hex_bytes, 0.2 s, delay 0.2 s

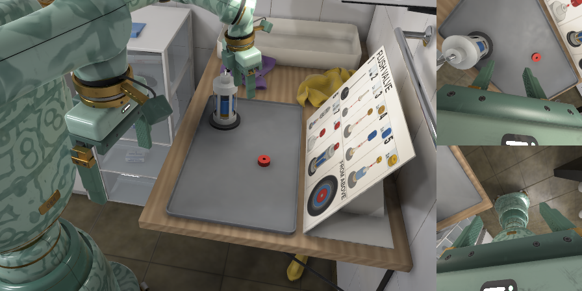R -135 380 394, 0 100 0, -38 0 -93, 110. L 68 523 830, 12 99 6, 45 0 -89, 55. Base. Camera 1503, 0 65 76, 100 0 0

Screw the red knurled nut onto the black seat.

8008008008008008000007B998E9D480B75A6987EF800800800
